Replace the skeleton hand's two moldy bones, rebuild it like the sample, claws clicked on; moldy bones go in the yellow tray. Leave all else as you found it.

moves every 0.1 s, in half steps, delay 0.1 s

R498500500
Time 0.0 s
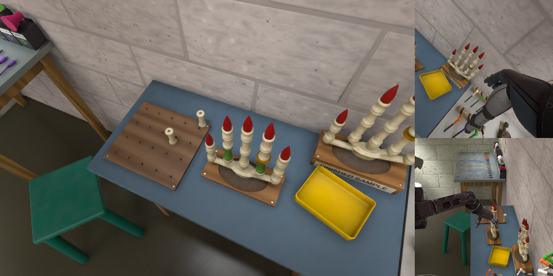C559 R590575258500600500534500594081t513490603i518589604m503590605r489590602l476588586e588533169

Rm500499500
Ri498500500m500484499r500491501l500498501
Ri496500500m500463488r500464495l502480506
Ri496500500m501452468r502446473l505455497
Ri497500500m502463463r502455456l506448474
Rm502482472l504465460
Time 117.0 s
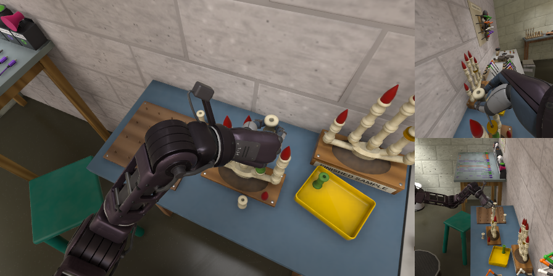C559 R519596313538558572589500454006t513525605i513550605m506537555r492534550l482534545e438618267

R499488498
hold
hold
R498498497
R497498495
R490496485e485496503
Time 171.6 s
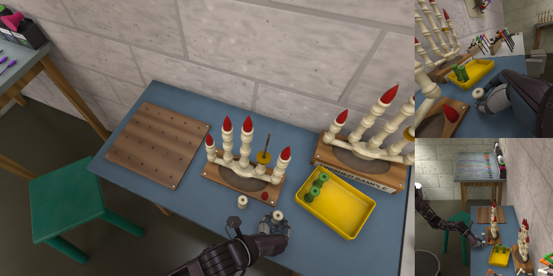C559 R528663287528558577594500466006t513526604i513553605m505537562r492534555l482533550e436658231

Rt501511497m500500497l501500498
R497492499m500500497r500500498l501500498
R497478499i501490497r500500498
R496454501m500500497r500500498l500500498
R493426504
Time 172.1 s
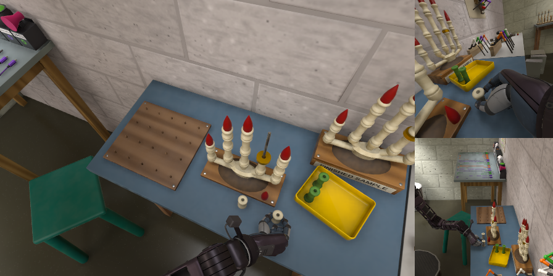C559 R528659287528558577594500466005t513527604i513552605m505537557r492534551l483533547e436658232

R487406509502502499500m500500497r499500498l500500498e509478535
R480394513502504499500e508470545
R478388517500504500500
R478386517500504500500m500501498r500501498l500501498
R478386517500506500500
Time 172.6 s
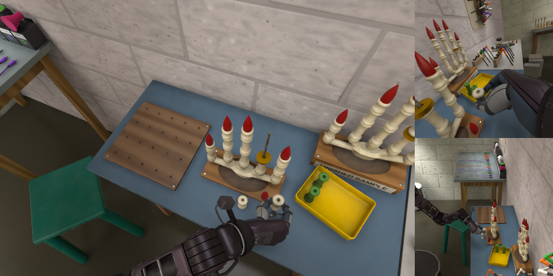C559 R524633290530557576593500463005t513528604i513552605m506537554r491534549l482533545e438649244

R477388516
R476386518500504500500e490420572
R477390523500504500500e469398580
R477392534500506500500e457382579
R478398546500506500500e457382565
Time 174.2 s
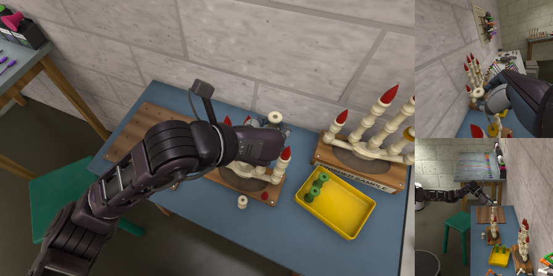C559 R519595312535557574590500457005t513528604i513552605m506538553r492535548l482534543e432612269

R496516501501498502500
R497518499
R496512498
hold
hold
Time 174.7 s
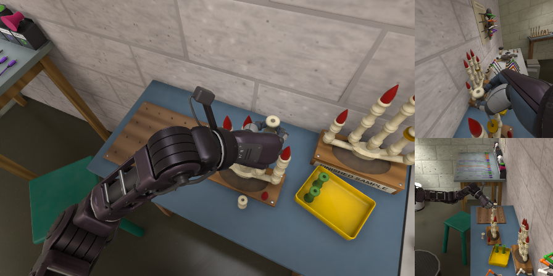C559 R519598313534557575591500458005t513528604i513552605m506538553r492535548l482534543e431614268

R499498498
hold
R499506498
R498524497
R498552497
R499580498
R499594498
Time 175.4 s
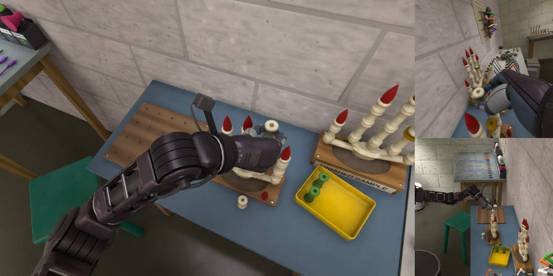C559 R519603312534557575591501458005t513528604i513552605m506538553r492535548l482534543e430617267

R499586498
R496564498
R496540498
R499518498
hold
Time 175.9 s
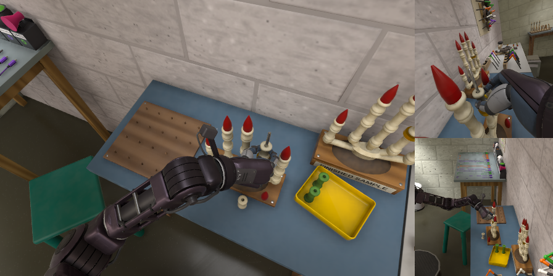C559 R519623313534557575591500458005t513528604i513552605m506538553r492535548l482534543e428629262

hold
hold
Rt502507498i501492498r500501499l500501500
Rt500503499i500497499r500501500
Rt500499500i500501500r500499500l500499500
Rt500497500i500503500r500499500l500499500
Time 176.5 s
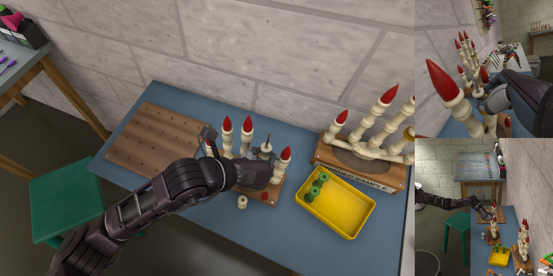C559 R519623313534557575591500458006t513527604i513553605m506538553r492535547l482535543e428629262

Rt500495500i500505500
Rt500493500i500506500m500498503r500500503l500500501
Ri500504500m500500505l501499504
Rm500500505r500500506
Rm500500505
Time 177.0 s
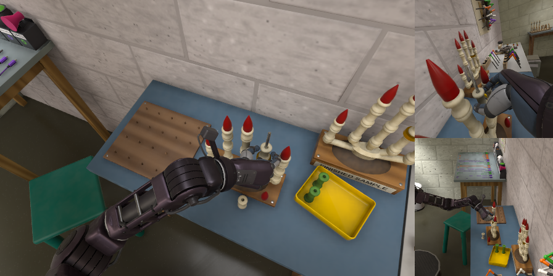C559 R519623313534557575591500458016t513520604i513559605m506537556r492534550l482533546e428629262

Rm500500504
Rm500499504r500500502l500500501
Rm500500502r500500502l500500501
Rl500500502
Rm500500501
R493498490
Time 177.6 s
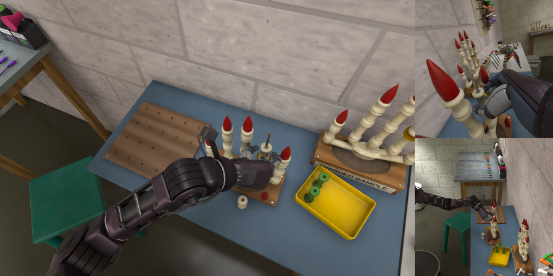C559 R519623313534557575591500458016t513519604i513559605m506537562r492534555l482532549e428629262

R487498477l500500501e494516492
R481502460e497536478
R473508446e502556463
R470528441500498500500e506576443
R468558442500494500500e511594418
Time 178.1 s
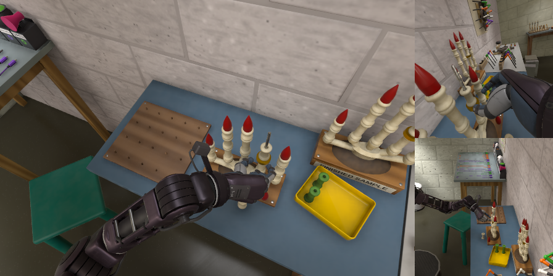C559 R514625303534557575591500458016t513519604i513559605m506536562r492534555l482532550e427640255

R469582446499492498500e508596401
R472592451500492500500e509588391
R472594454500492500500e512578384
R474588457500492500500e513564386
R477572465500494500500e511544404
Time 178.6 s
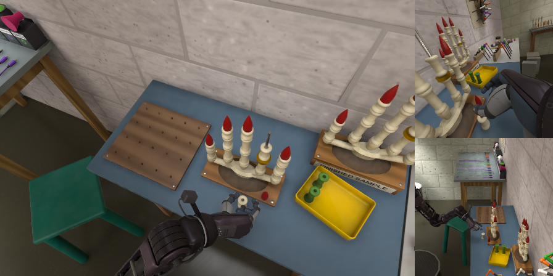C559 R508645292530557576593500464016t513519604i513559605m506536562r492534555l482532550e429658233

R484550477500496500500e504524437
R491528487
hold
hold
hold
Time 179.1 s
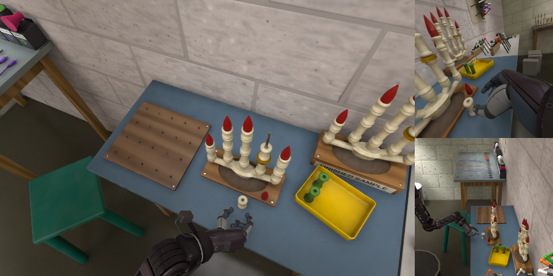C559 R505655287528557577594500466016t513519604i513559605m506536562r492534555l482532550e429664219

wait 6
R497500499
hold
hold
hold
R501514509e513502491
R503528519500498500500e526504485
R507536529e534504487
R509534532e536500493
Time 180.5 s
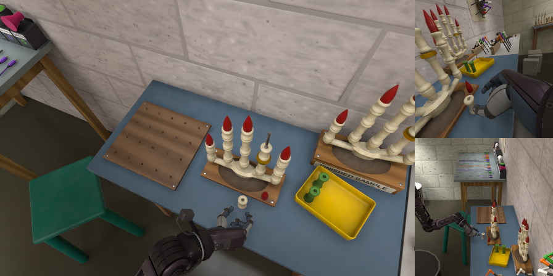C559 R506658290527557577594500467016t513519604i513559605m506536562r492534555l482532550e433665217

R508526531e533496499
R508514526e527494504
R503506515e516496506
hold
hold
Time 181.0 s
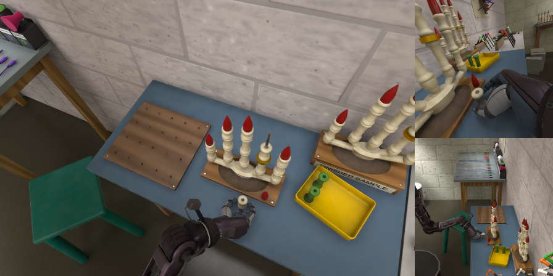C559 R508663296527557577594500467016t513519604i513559605m506536562r492534555l482532550e438664217

hold
Rt500504500i500496500
hold
Ri500496500
Rt500503500i500496500
Rt500503500i500496500
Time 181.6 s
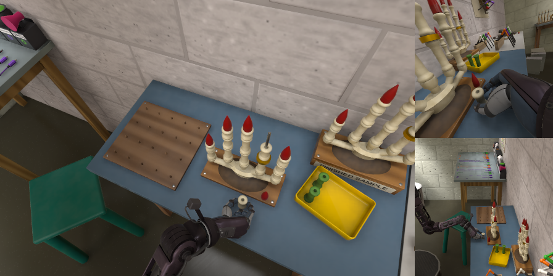C559 R508663296527557577594500467010t513523604i513555605m506536562r492534555l482532550e438664217

Rt500503500i500496500
Rt500503500i500496500
R500498500t500503500i500496500
Rt500501500i500498500
Rt500505498i501494498m500500499r500500499l500501499
Rt501510497i502490496m500500497r500500497l501500498
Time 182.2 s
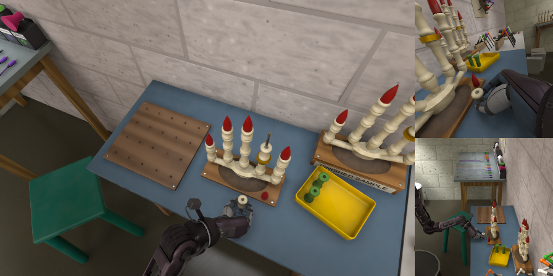C559 R508663296527557577594500467007t513525605i513552606m506536563r492534555l482532550e438664217

Rt501511497i502490496
R497492499t501512497i502490497m500500497l501500498e509500499
R497480499m500500497r500500498l501500498e523498494
R500458500i501490497r500500498e531494503
R502430503500502500500i501489496m500500497r500500498l500500498e529488522
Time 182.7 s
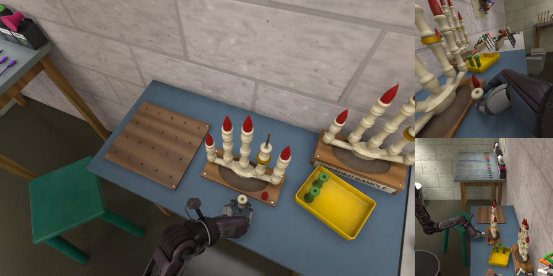C559 R508661296527557577594500467005t513527604i514551605m506537558r492534552l483533547e442664217

R504408507500504500500e523480545
R507396510500504500500m500500497r500500498l500500498e516470564
R509390513500504500500e514462575
R509390513500504500500e497454589
R509390513500506500500m500501498r500501498l500501499e472440605
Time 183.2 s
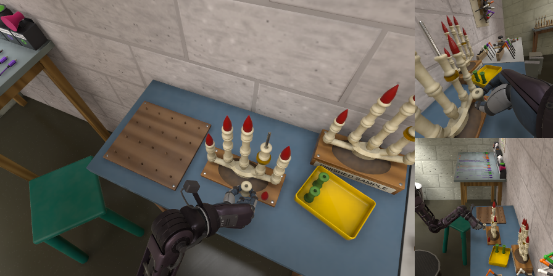C559 R510637299529557576593500464005t513526604i513550605m506537555r492534549l483533545e445656233

R508390512500506500500e456424614
R508388512500506500500e455410609
R508388512e468402596
R509390513502506499500r499501499l500501499e479398581
R512390514502506499500e481390573
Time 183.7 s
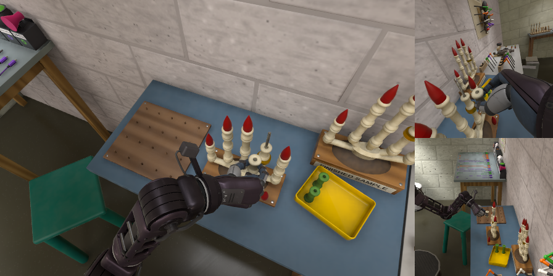C559 R512609302532558575592501460005t513526604i513550605m506538553r492535548l482534544e436633259

R518408524500506500500e482392560
R524440544e487408542
R526474550e495436525
R518498538e501472509
R508508519e503496501
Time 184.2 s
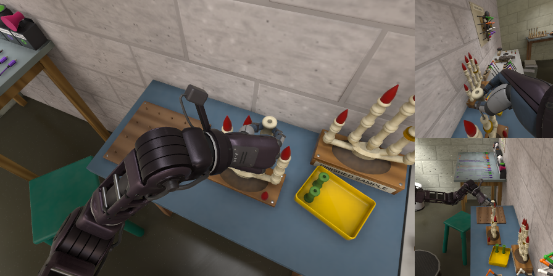C559 R518594311534558574590501457005t513526604i513550605m506538553r491535547l482535543e434613269

hold
R499502498
R499498498
hold
hold
R498502497501502497500
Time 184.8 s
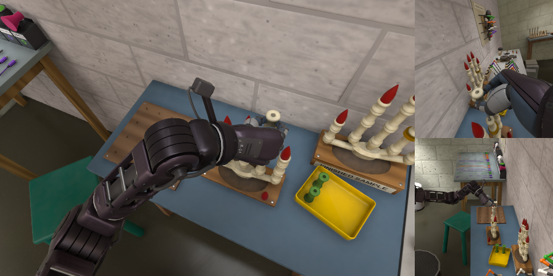C559 R519595313535558574590501457005t513526604i513550605m506538553r491535547l482535543e434614268

R497506495
R497514495
R498516497
R499512498
hold
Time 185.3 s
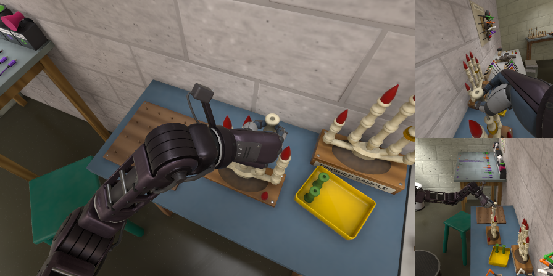C559 R519598312536557574590500456005t513526604i513550605m506538553r491535547l482535543e434616267

hold
hold
hold
R498498497
hold
hold
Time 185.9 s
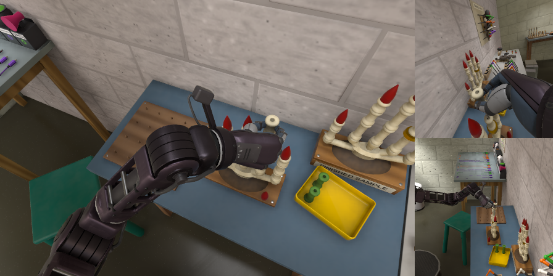C559 R519598312536557574590500456005t513526604i513550605m506538553r491535547l482535543e433617267

hold
R498514497
R498532497
R498552497
R498560497
R497548499
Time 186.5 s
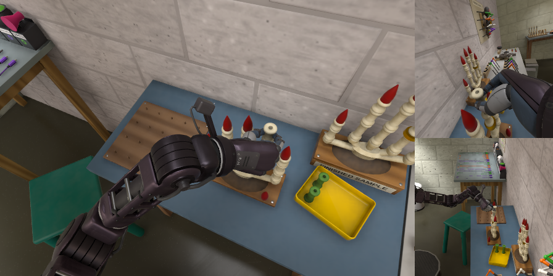C559 R519607312536557574590500456005t513526604i513550605m506538553r491535547l482535543e432623265

R499528498
R499510498
hold
R496498498
hold
hold
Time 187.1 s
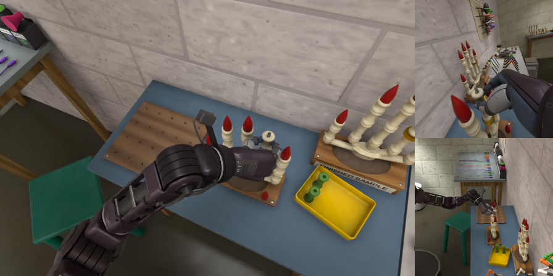C559 R519611312536557574590500456005t513526604i513550605m506538553r491535547l482535543e431625264

Rt501506498i501495498
Rt500499500i500499500
Rt500498500i500502500
Rt500496500i500504500
Rt500493500i500508500m500500502r500500501l500500501
Rt500494500i500508500m500500503r500498503l501498502
Rt500496500i500505500m500500505r500499505l500499504
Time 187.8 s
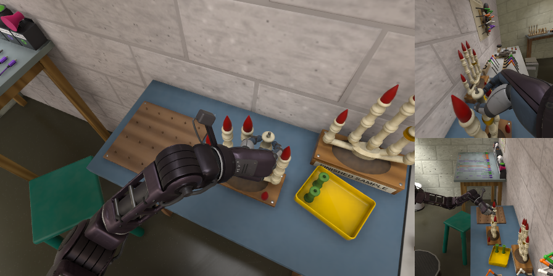C559 R519611312536557574590500456016t513520604i513558605m506538554r491535548l482534544e431625264

Rt500499500m499500505r500499503l500499503
Rm499500505r500500502
Rm500499504r500500502l500500501
Rm500500502l500500501
Rm500500501
Rm500500501r500500502l501500501
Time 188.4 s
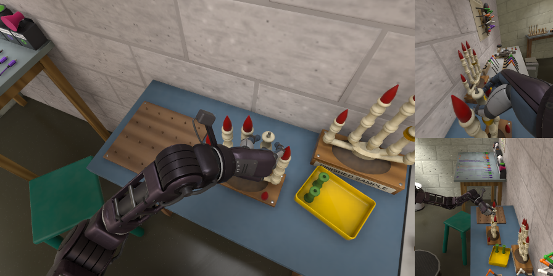C559 R519611312536557574590500456017t513519604i513560605m505537561r492534553l482533548e431625264

R498498497l501500501
R493498486r500500502l501500501
R486500471m500500501l500500501
R479504454l500500501
R477516443500498500500l500500501
R486548447498496501500e491554468
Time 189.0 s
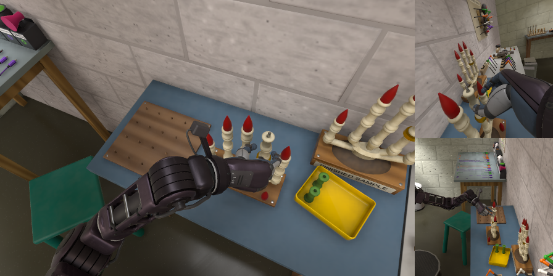C559 R515613304536557574590500457017t513519604i513560605m505537562r492534555l482533549e427629262

R501578458497494502500e510574450
R511598469497494502500e514576442
R514602474497494502500e507568442
R511602476497494502500
R511602476496492501500
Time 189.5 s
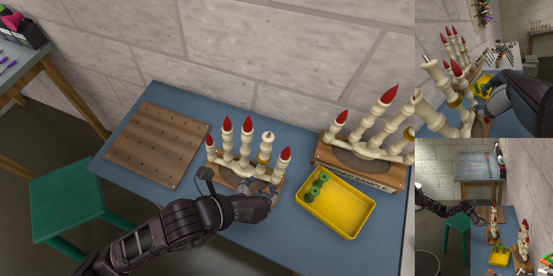C559 R517636296531560574592500462017t513519604i513560605m505537562r492534555l482533549e429646249

R511594476497492499500
R509584477498494501500
R506564484498496501500
R503540491
R501518494
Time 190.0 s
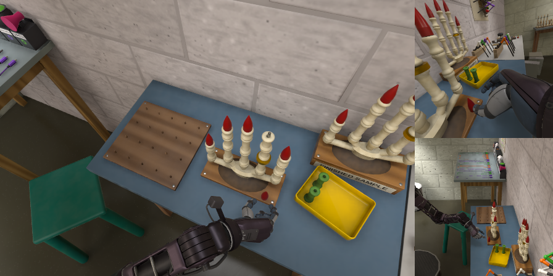C559 R519655292527561574594500466017t513519604i513560605m505537562r492534555l482533549e429654239

hold
R497498499
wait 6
R500500500
hold
hold
